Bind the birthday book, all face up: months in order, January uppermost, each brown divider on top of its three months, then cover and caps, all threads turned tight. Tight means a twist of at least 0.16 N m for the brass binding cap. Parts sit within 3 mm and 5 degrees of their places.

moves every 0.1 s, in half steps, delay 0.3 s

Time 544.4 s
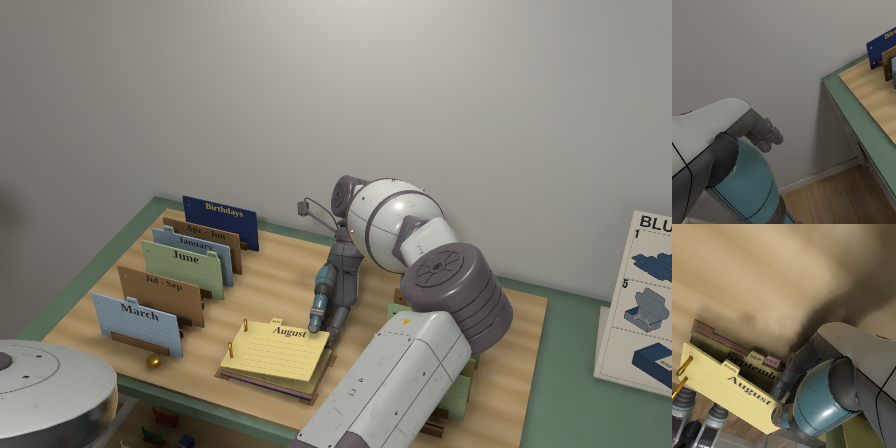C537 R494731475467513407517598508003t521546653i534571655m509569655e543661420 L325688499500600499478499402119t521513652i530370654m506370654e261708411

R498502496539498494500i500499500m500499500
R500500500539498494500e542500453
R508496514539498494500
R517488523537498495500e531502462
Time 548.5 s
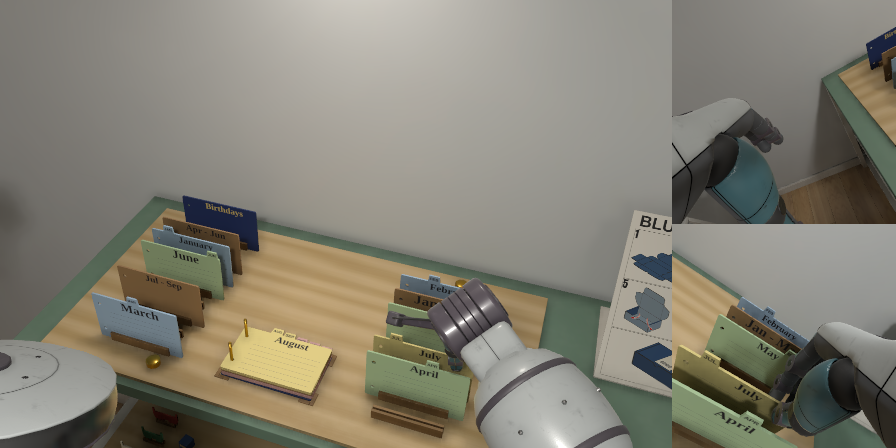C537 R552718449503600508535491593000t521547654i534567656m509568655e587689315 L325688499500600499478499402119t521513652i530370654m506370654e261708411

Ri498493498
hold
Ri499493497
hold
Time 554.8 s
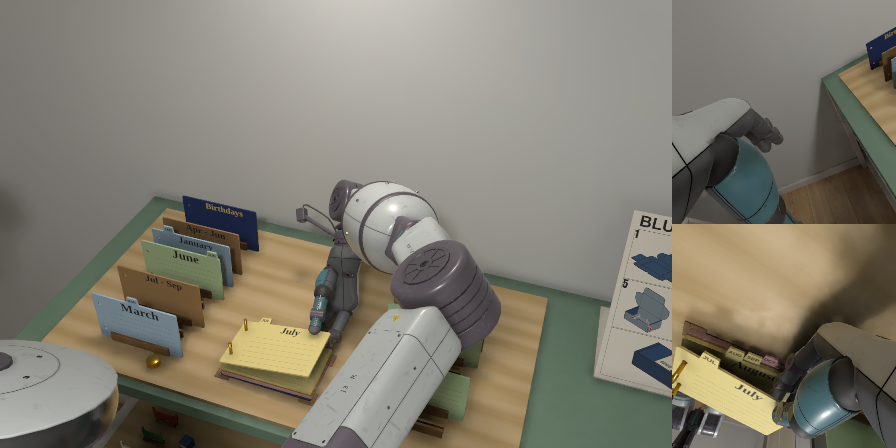C537 R494731474466503406521598496000t521548653i534568654m509569654e538663424 L325688499500600499478499402119t521513652i530370654m506370654e261708411

R500496496526500495500t500497500i500503500m500503500
R499494492534500494500t500494500i500506500m500506500e542474457
R498498490536500493500e550482449
R499500492538498492500e542472451
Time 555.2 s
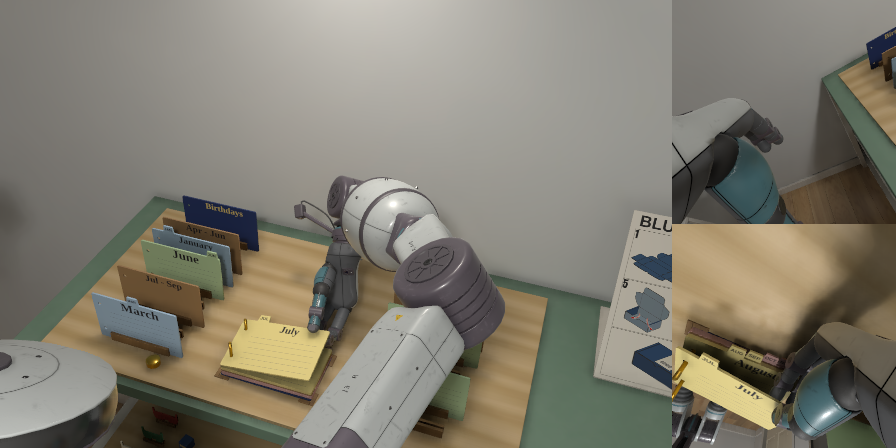C537 R494730474467509406523597502002t521547653i534569655m508570654e539662423 L325688499500600499478499402119t521513652i530370654m506370654e261708411

R499500494538498492500e540470447
R498500496539498494500e545490449
R502500499539498494500e546502451
R506496515539498494500e539506459
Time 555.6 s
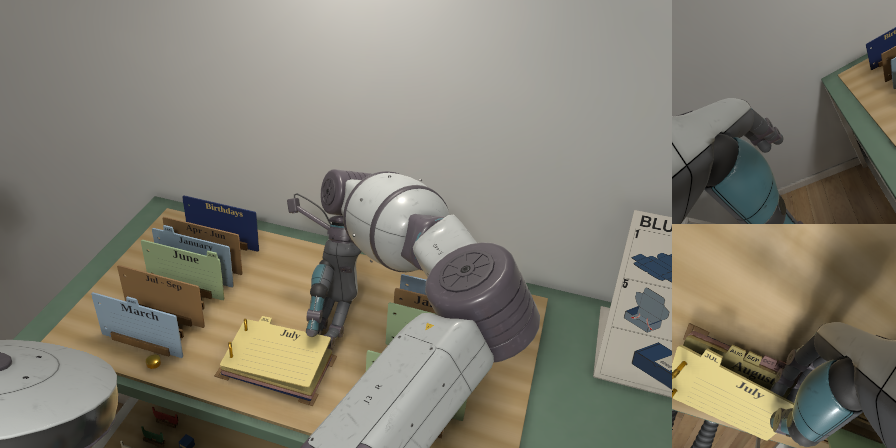C537 R494731473469536412527592528014t521541653i534575655m509576654e548656414 L325688499500600499478499402119t521513652i530370654m506370654e261708410

R505486526539496494500e530510469
R491456524538496492500
R475426513536496488500e515478469
R463406505536496488500m500499500e512480473
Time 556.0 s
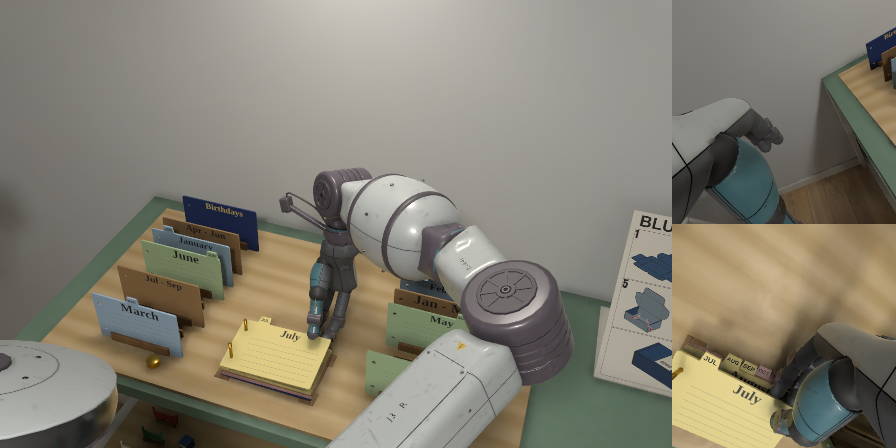C537 R494731475473560425531579553014t521541653i534575655m509576654e557655404 L325688499500600499478500402119t521513652i530370654m506370654e261708411

R460410503536496488500e512496482
R448424506536496488500e501490493
R434442510535498489500e491496510
R414460514535498489500e476490526
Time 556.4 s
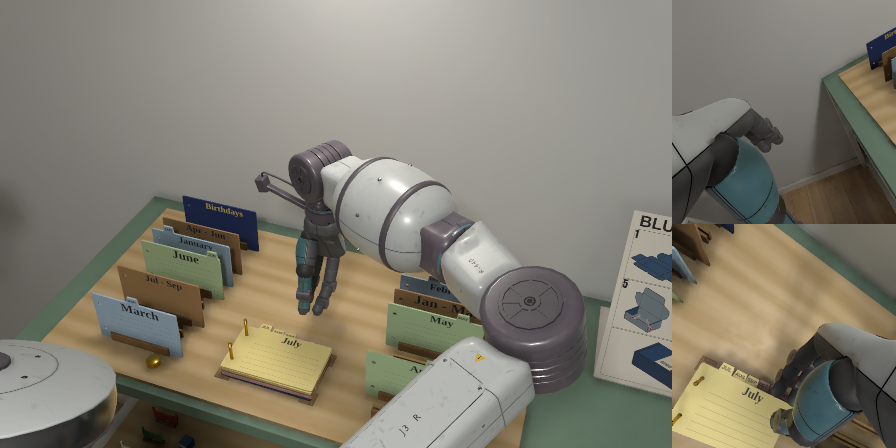C537 R489716479481580444534559573014t521541653i534575655m509576654e560652398 L325688499500600499478499402119t521513652i530370654m506370654e261708411

R398478517535496489500e465484535
R389486516535496489500e455494551
R389490516533496490500e450496555
R392494517533496490500e437484556
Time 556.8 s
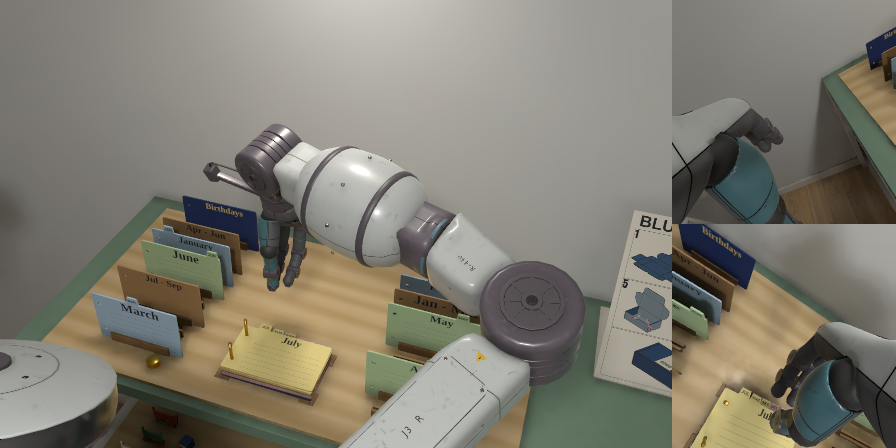C537 R475705482489594467537535586014t521541653i534575655m509575654e559651399 L325688499500600499478499402119t521513652i530370654m506370654e261708410

R392494517533498490500e431472552
R397508515531498491500e429476551
R411520516527498492500e433484547
R437534515517498495500e449496538
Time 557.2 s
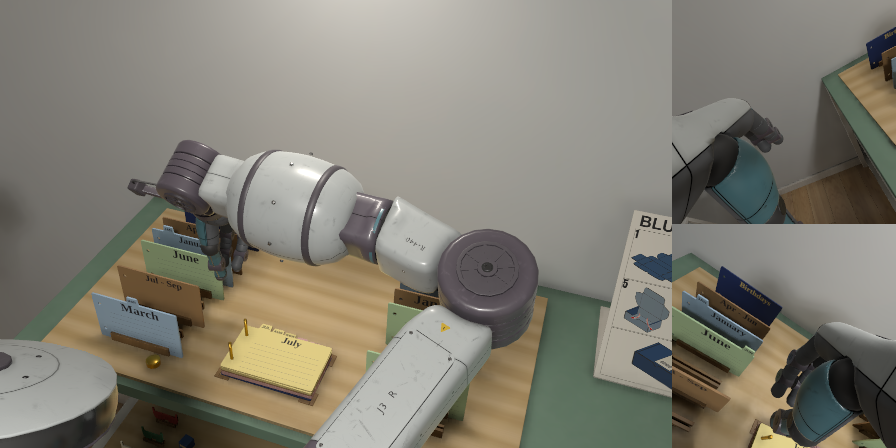C537 R452703487498599490536510593014t521541653i534575655m509575654e547648410 L325688499500600499478499402119t521513652i530370654m506370654e261708411

R462538513510498498500e468508527
R483526505e487510515
R496508502503500501500e496508506
Re504500498
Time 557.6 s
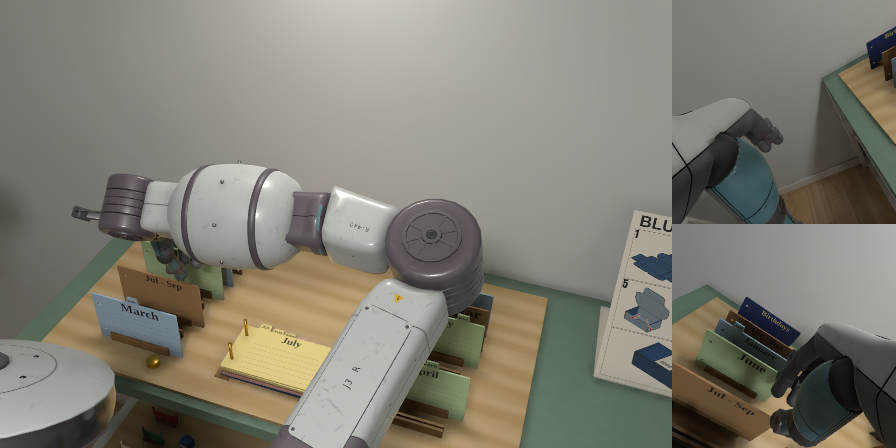C537 R435708491503600506535493594014t521541653i534575655m509575654e533644420 L325688499500600499479499402119t521513652i530370654m506370654e261708410

hold
hold
R500522500
R500542500
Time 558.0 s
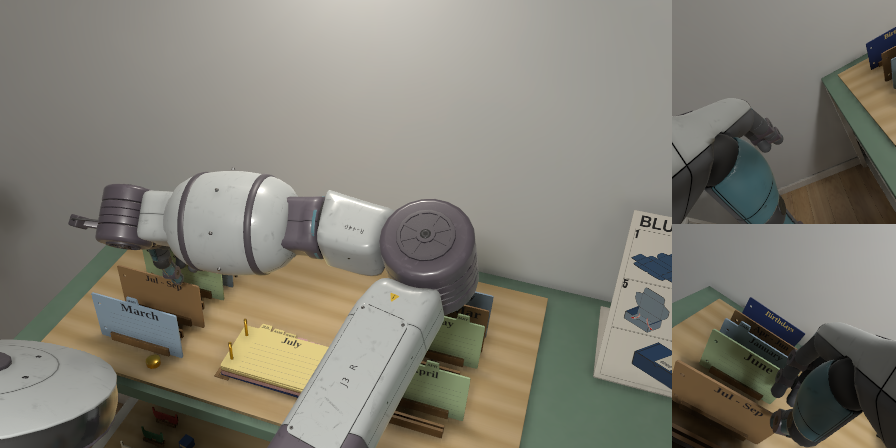C537 R434710491503600508535491593014t521541653i534575655m509575654e532645422 L325688499500600499478499402119t521513652i530370654m506370654e261708411

R500544500
R500532500
R500516500
hold
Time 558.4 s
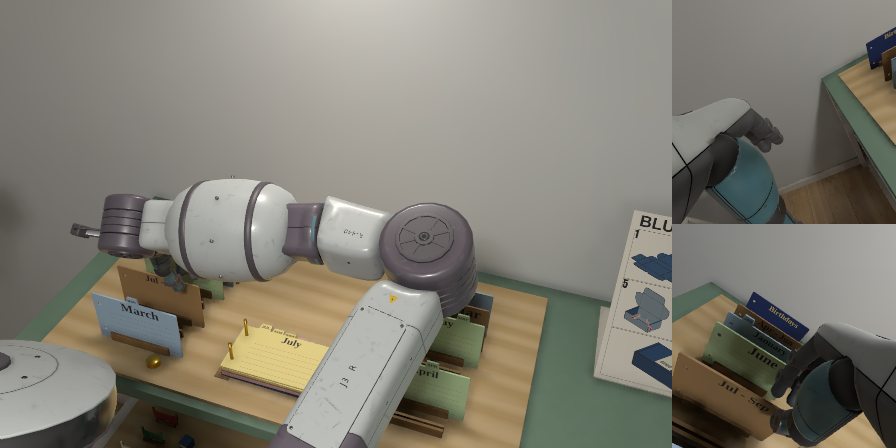C537 R434715491503600508535492593014t521541653i534575655m509575654e532648423 L325688499500600499478499402119t521513652i530370654m506370654e261708410

hold
R500500500t500504500i500497500m500497500
Rt500505500i500495500m500495500
Rt500505500
Rt500505500i500495500m500495500
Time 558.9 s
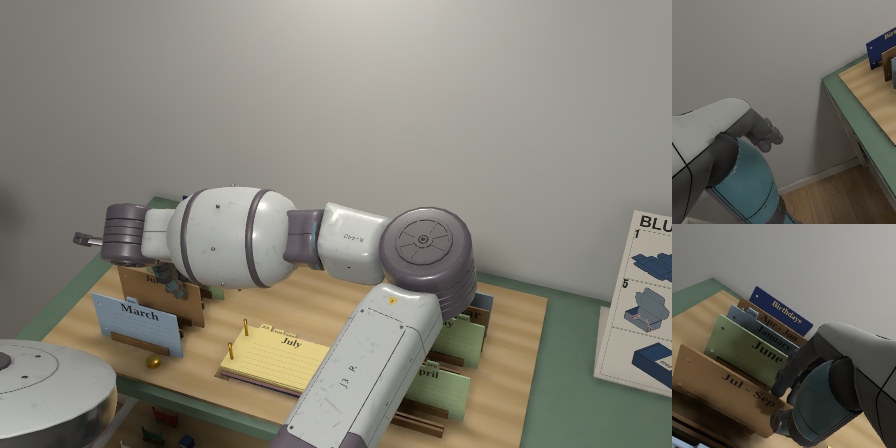C537 R434718491503600508535492593014t521541653i534575655m509575654e532650424 L325688499500600499478499402119t521513652i530370654m506370654e261708410

Rt500504500i500495500m500495500
Rt500505500i500495500m500495500
Rt500502499i499499499m500499499
R500502500t501508497i499497498m500498498
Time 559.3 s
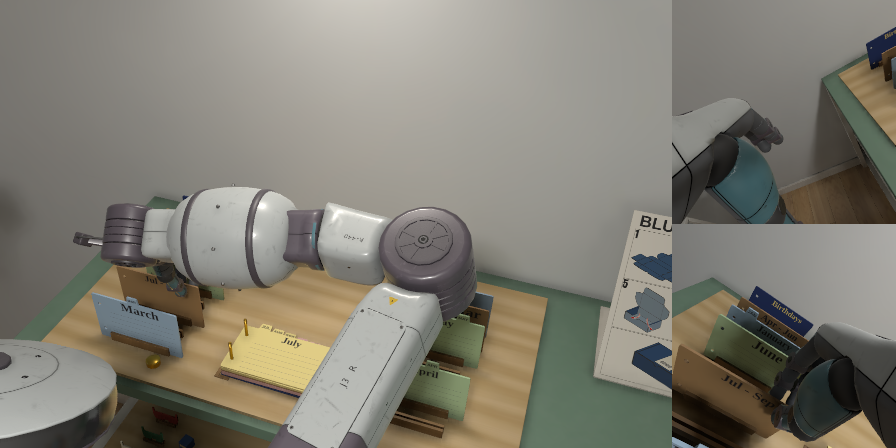C537 R434718491503600508535492593003t521546653i534570655m509570654e532650424 L325688499500600499478499402119t521513652i530370654m506370654e261708410

Rt502513495i498495498m500496497
Rt502514495i498494498m500494497
R500484500i498493498
R500456500e497472488
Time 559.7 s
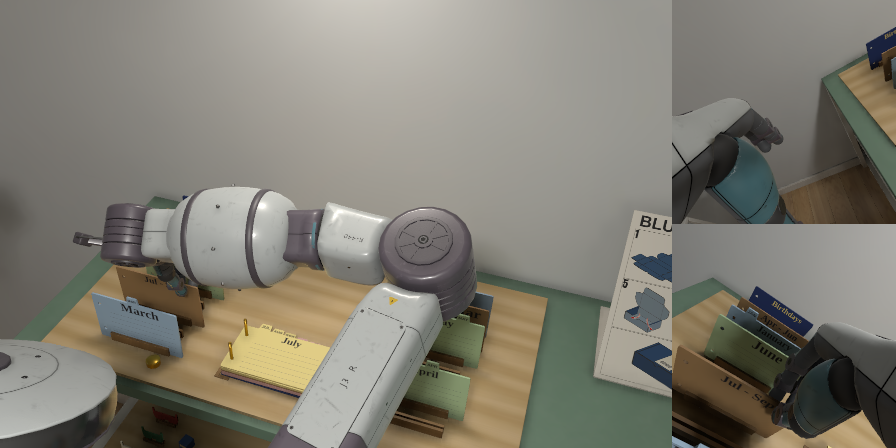C537 R434718491503600508535492593000t521548653i534568654m509568654e532650424 L325688499500600499478499402119t521513652i530370654m506370654e261708410

R509426496e505458476
R522406490e518458466
R536398486e533482466
R545396484e538498468
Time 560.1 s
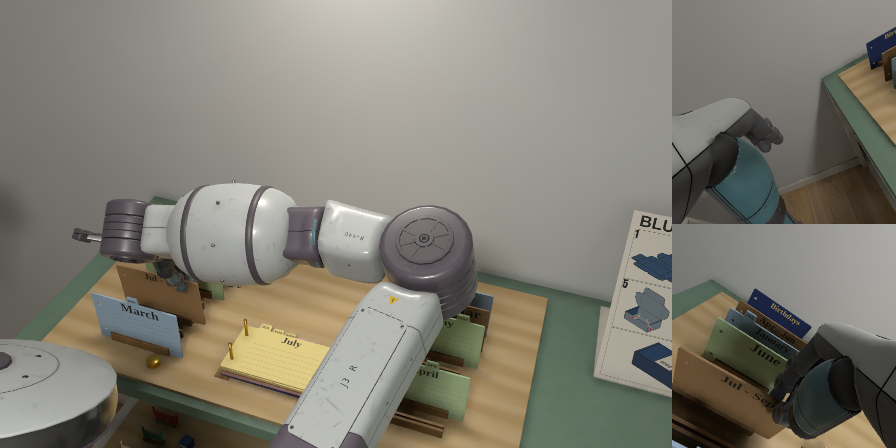C537 R434715491503600508535492593000t521549653i533568655m509568654e532648423 L325688499500600499478499402119t521513652i530370654m506370654e261708410

R553416485490500502500
R558444487476502506500
R559476489466502508500
R556498493463502510500
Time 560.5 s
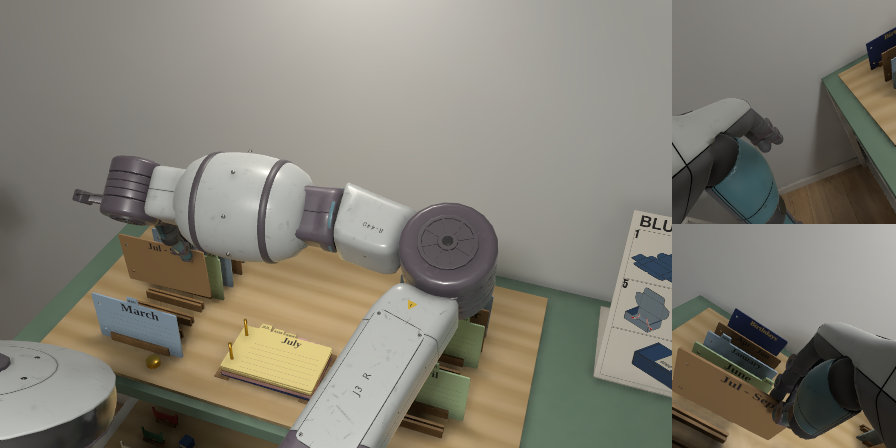C537 R440694489503600508535491593000t521549653i533568655m509568654e538643416 L325688499500600499478500402119t521513652i530370654m506370654e261708411

R553512496460504509500
R551514497460504509500e514520498
R550514495461504511500e514516496
R551516493461504511500e512508492
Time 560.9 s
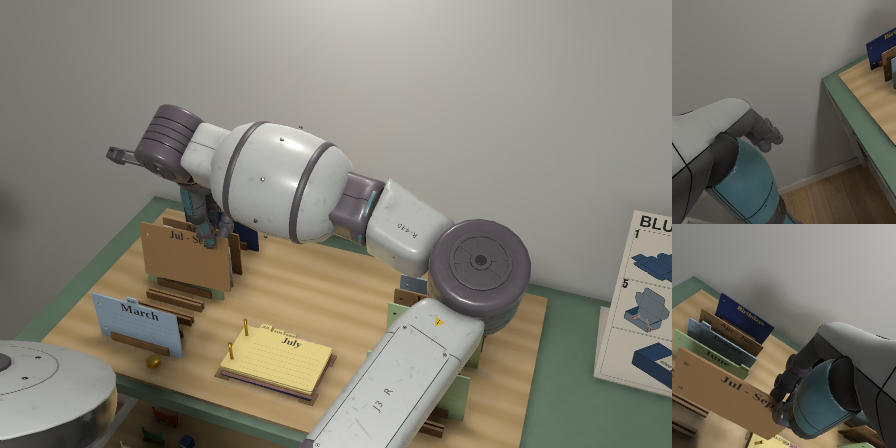C537 R452687485497599488536513593000t521549653i533568655m509568654e545645411 L325688499500600500478500402119t521513652i530370654m506370654e261708411

R553516492461504511500e508512499
R552514494461504511500e506518504
R553516496461502511500
R552518494463502510500
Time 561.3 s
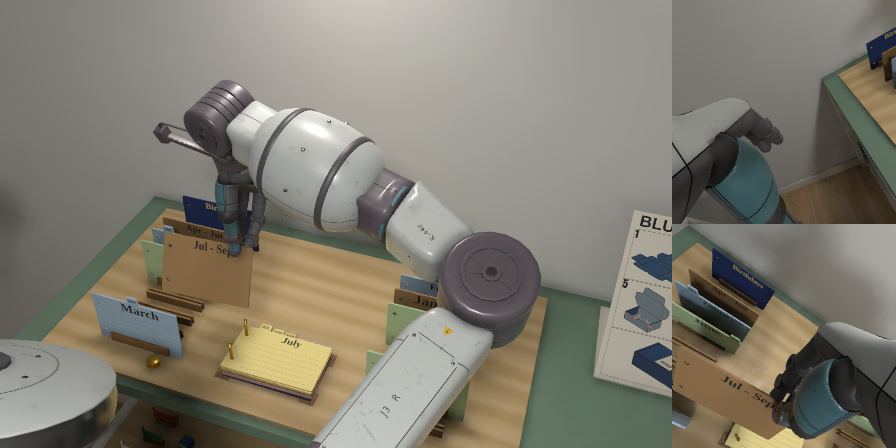C537 R463690483489591460536541584000t521549653i533568655m509568654e548649410 L325688499500600499478500402119t521513652i530370654m506370654e261708411

R551520493462504508500e502518505
R551520493460504509500e498508505
R547522492461502511500e494496505
R543528494461502511500e492502508
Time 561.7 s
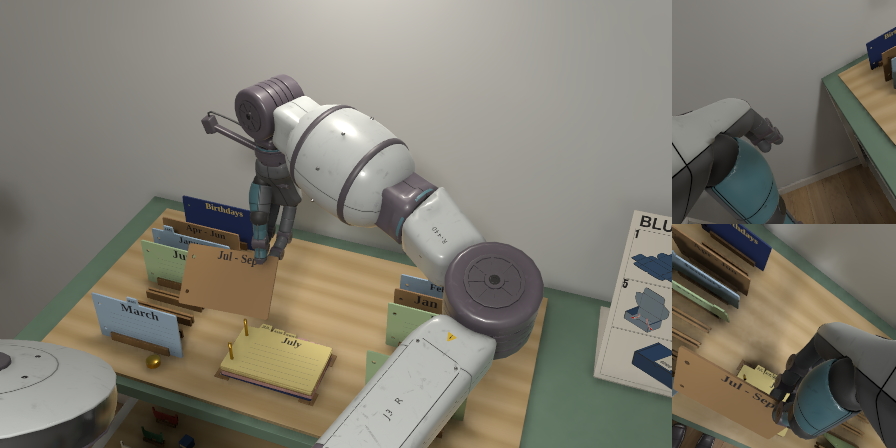C537 R474693481481575437533565568000t521549653i533568655m509568654e550654411 L325688499500600499478499402119t521513652i530370654m506370654e261708410

R539534494463502510500e489504514
R535544495463504510500e486506517
R531550495461504511500e476492519
R526556495460502509500e461480526
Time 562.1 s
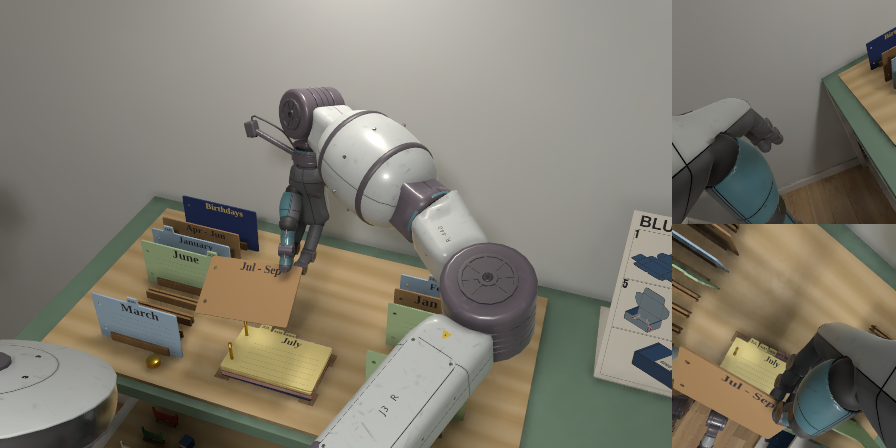C537 R483696478475553419529584545000t521549653i533568655m509568654e549655412 L325688499500600499478500402119t521513652i530370654m506370654e261708410

R523554497463502510500e449468529
R520552496465502509500e437464535
R518548496475502507500e442472532
R514546498486502502500e469498523
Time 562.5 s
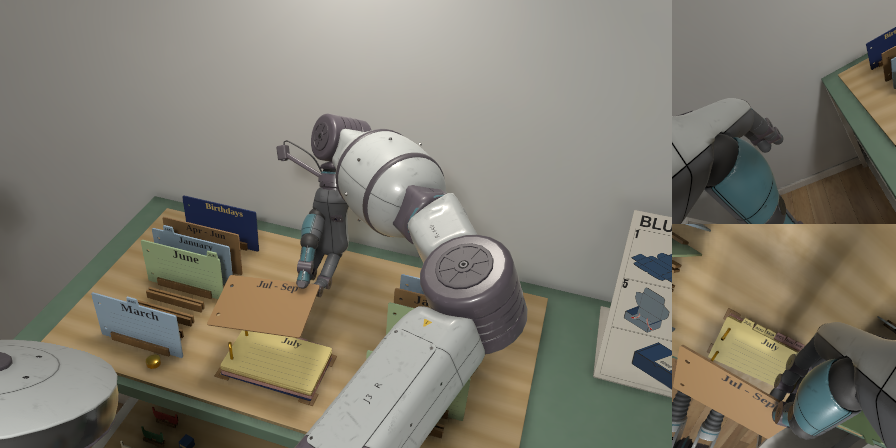C537 R490706476469525408523596518000t521549653i533568655m509568654e544654416 L325688499500600499478499402119t521513652i530370654m506370654e261708411

R508538499494500501500
R504522498
R499508498500500500500
hold
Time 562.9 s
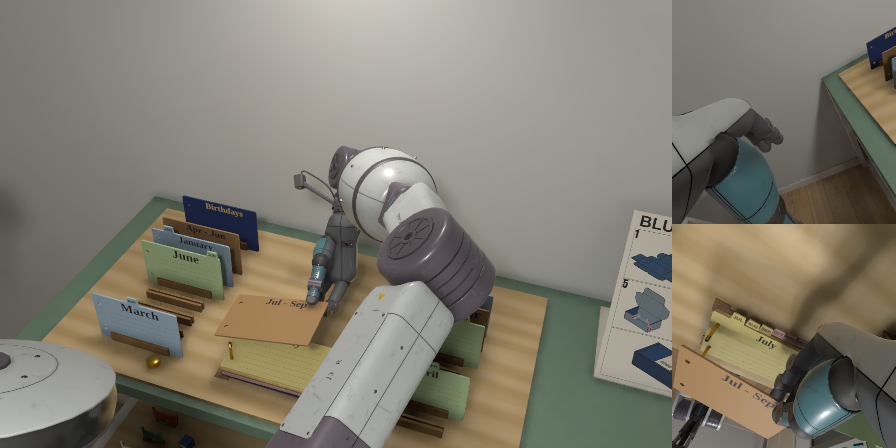C537 R493715475467505406518598499000t521549653i533568655m509568654e534649422 L325688499500600499478499402119t521513652i530370654m506370654e261708411

hold
hold
Rt501512496
R502504499501502497500
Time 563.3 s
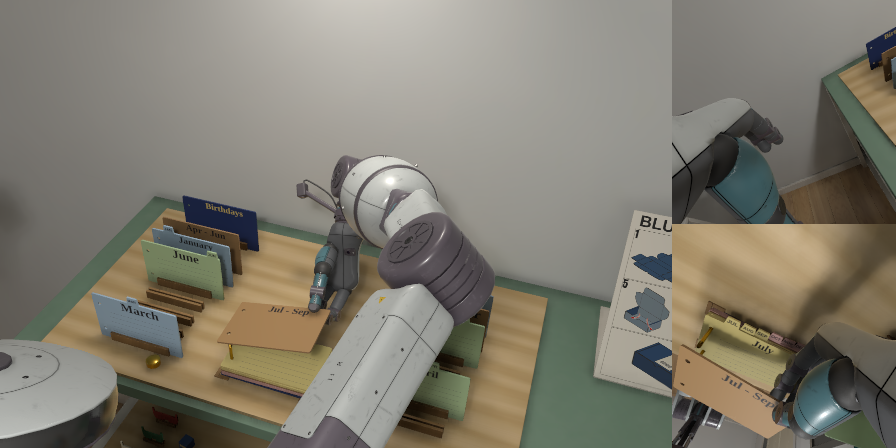C537 R494718475467503406518598497000t521549653i533568655m509568654e534651423 L325688499500600499478499402119t521513652i530370654m506370654e261708411

R503512497502504495500e515512495
R503516497500504496500e517518495
R503518497e515520495
R500514500500502500500e514522498
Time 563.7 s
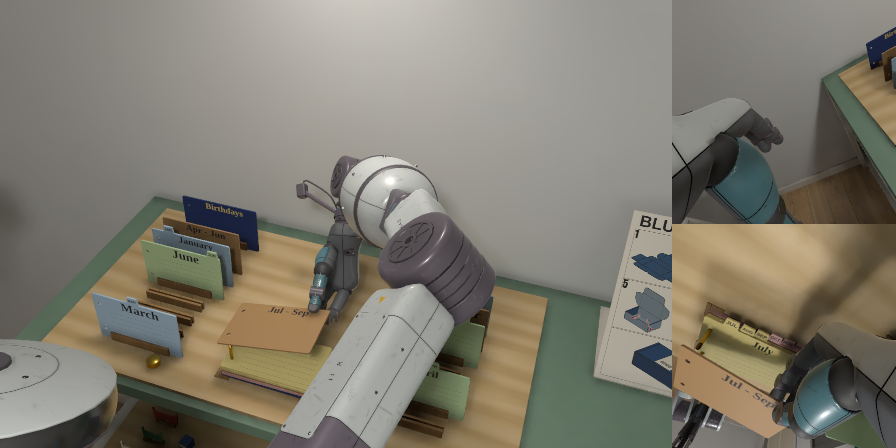C537 R494719475466505406519598498000t521549653i533568655m509568654e534651423 L325688499500600499478499402119t521513652i530370654m506370654e261708411

R500512500e514522498
R500512500e511520500
R500514500e509520500
R500514500e507518501
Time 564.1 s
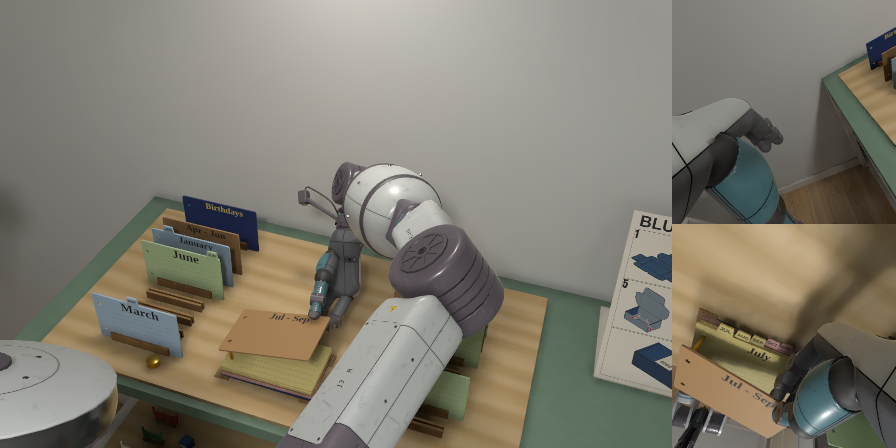C537 R494722475464505407520598498000t521549653i533568655m509568654e538655422 L325688499500600499478499402119t521513652i530370654m506370654e261708411

hold
hold
hold
R500512500
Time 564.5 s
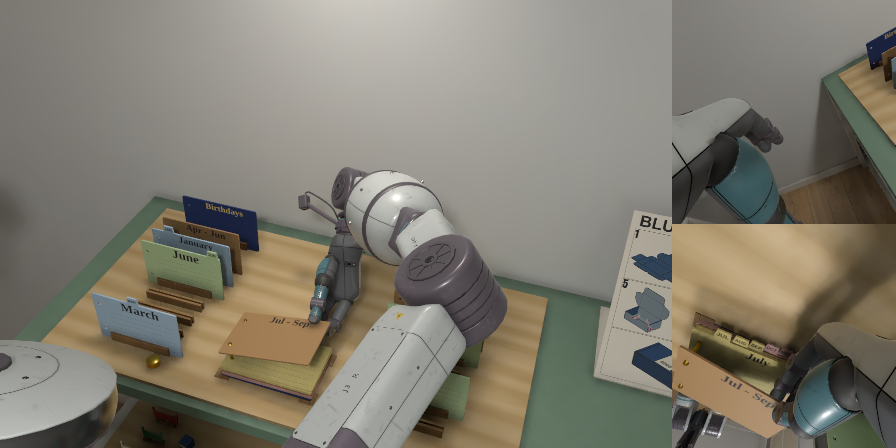C537 R494725475464505407520598498000t521549653i533568655m509568654e540660422 L325688499500600499478499402119t521513652i530370654m506370654e261708411

R500524500
R500530500
R500526500t500509497i500496498m499496498
R500512500t500503499i500498499m500499499
R500498500t500499500i500501500m500501500
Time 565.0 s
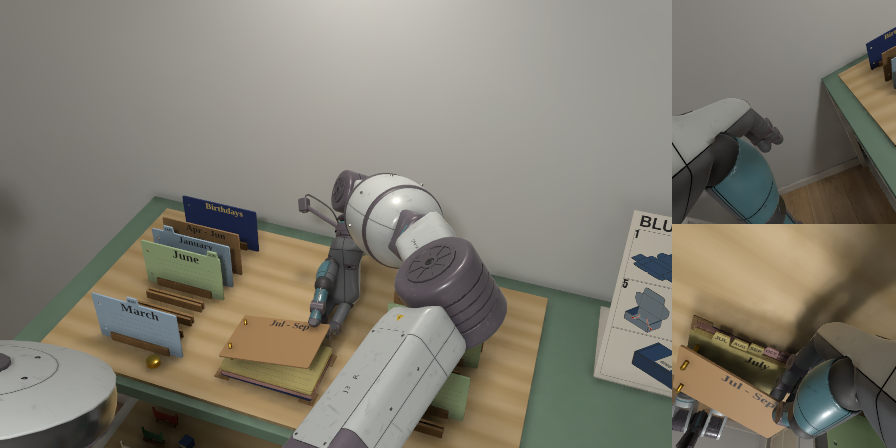C537 R494727475464505407520598498000t521549653i533568655m509568654e540661422 L325688499500600499478499402119t521513652i530370654m506370654e261708411

R500490500
R502492499502500499500t500499500i499501500m500501500
R501494497514500496500i500501500m500501500
R500496496526500495500t500497500i500503500m500503500e531476467
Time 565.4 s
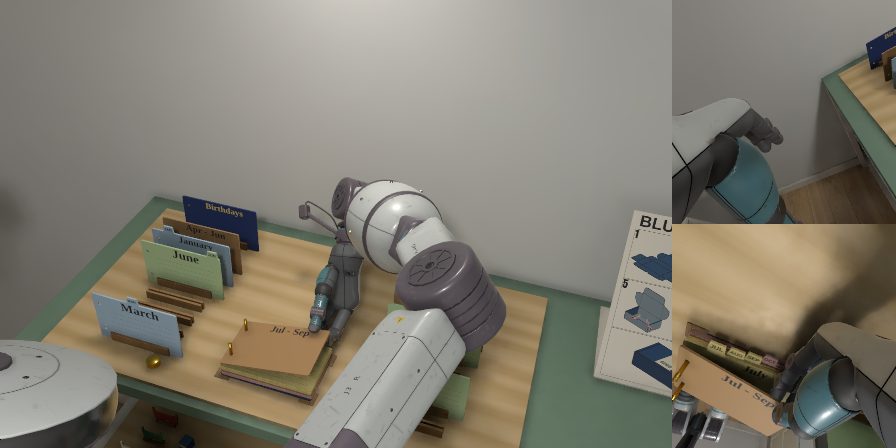C537 R494730475464505407520598498000t521548653i534568655m509569654e540663423 L325688499500600499478499402119t521513652i530370654m506370654e261708411

R497494493534498494500t500495500i500506500m500506500e544482456
R498498490536500493500t500495500i500505500m500505500e546480451
R499498492538500492500e541470449
R499500492538498492500e543480448
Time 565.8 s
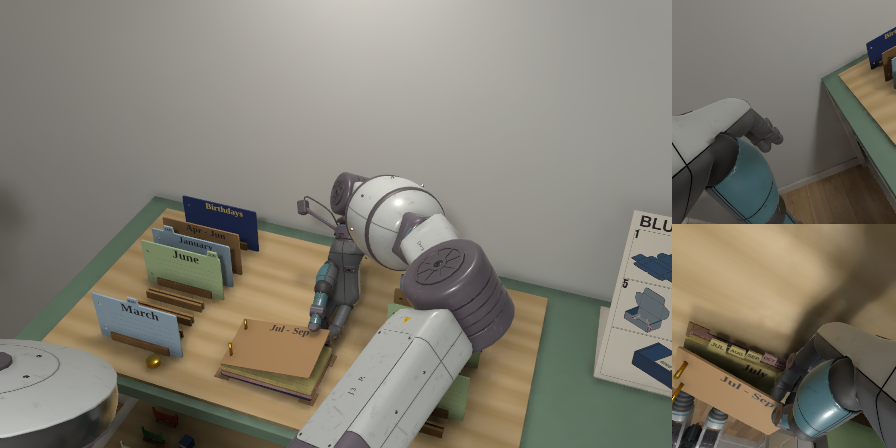C537 R494729474465515408522597507003t521547653i533570655m509570654e543660419 L325688499500600499478499402119t521513652i530370654m506370654e261708411

R498500496539498494500e547498448
R503502501539498494500t500499500
R507498516539496494500e532496459
R507486530537496495500e528510470
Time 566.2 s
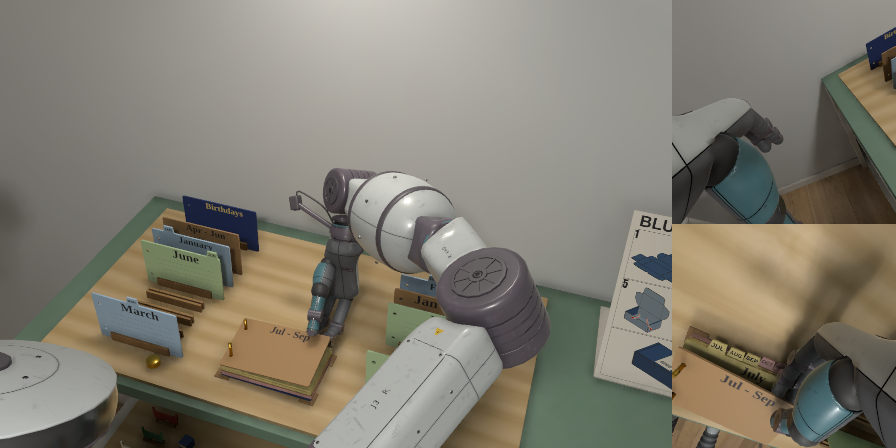C537 R494730473468541415527590533013t521542653i533575655m509576654e552655409 L325688499500600499478499402119t521513652i530370654m506370654e261708410

R496458535535496491500
R482428534536496488500e505480482
R471408533538496487500e502476484
R467412530536498488500e499488494
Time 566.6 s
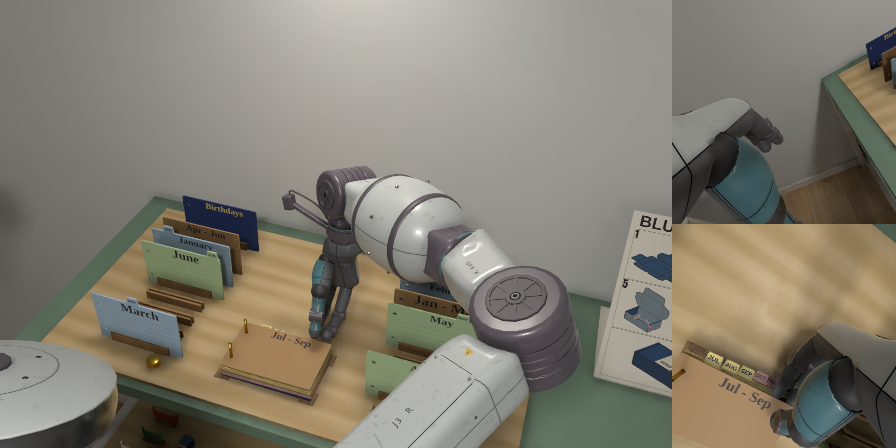C537 R495730477472564429530576557014t521541653i533575655m509576654e559656401 L325688499500600499478500402119t521513652i530370654m506370654e261708410

R456422533536498486500e490488507
R442442537536496486500e483496521
R422462541534496487500e473500534
R408478543535498489500e461490541
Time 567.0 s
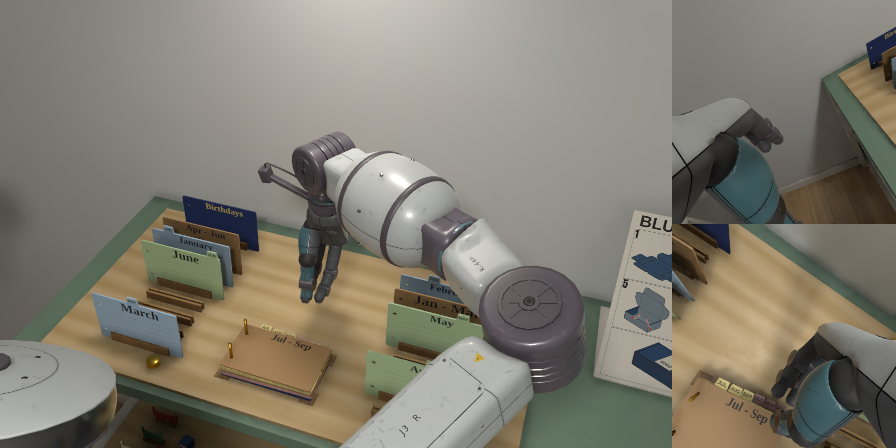C537 R490714485480583448534555576014t521541653i533575655m509576654e560652398 L325688499500600499478499402119t521513652i530370654m506370654e261708411

R399488543534498487500e451478543
R398490541534496487500e442470546
R399492543532496488500e438474547
R400494542533496490500e433476547
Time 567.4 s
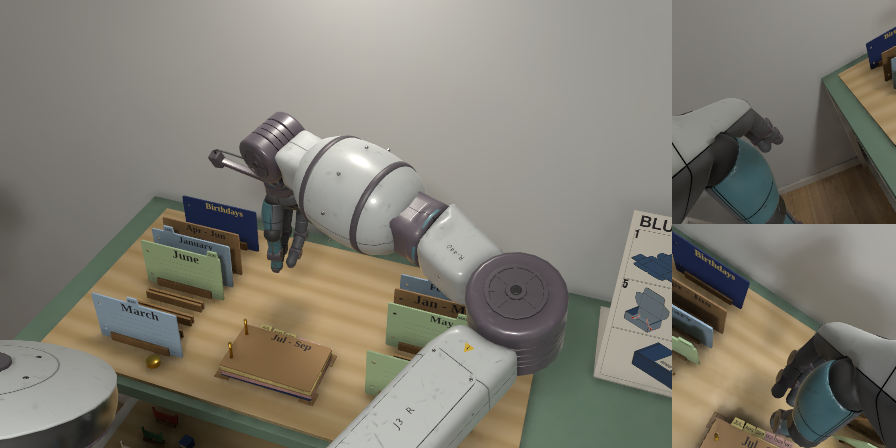C537 R476705494489595471536531588014t521541653i533575655m509576654e554651404 L325688499500600499478499402119t521513652i530370654m506370654e261708411

R408510539531498491500e435484546
R418524532525498491500e441494544
R440536522517498495500e453502536
R463540514512500497500
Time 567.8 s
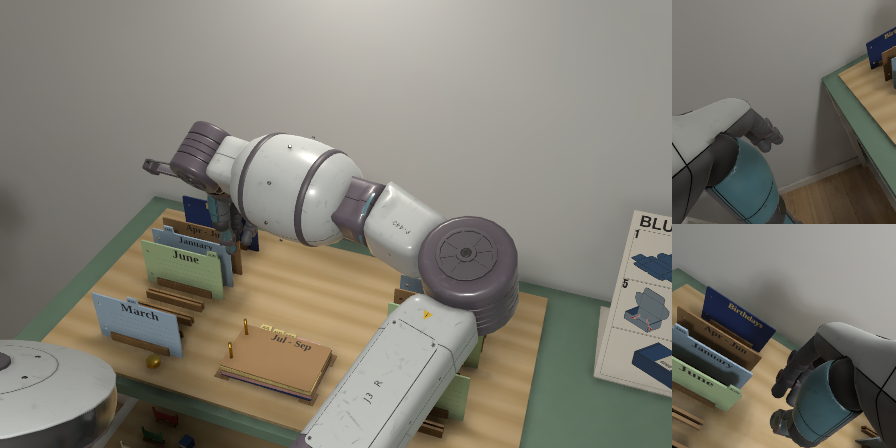C537 R455703504499600494535506593014t521541653i533575655m509576654e541645414 L325688499500600499479499402119t521513652i530370654m506370654e261708411

R484526507
hold
R502500499
hold
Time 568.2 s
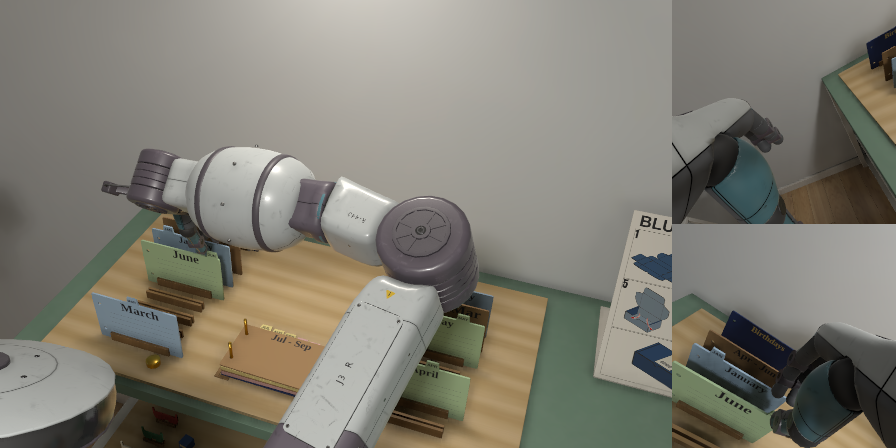C537 R441709510503600508535492593014t521541653i533575655m509576654e531644422 L325688499500600499478499402119t521513652i530370654m506370654e261708411

R500504500
R500522500
R500538500
R502540499
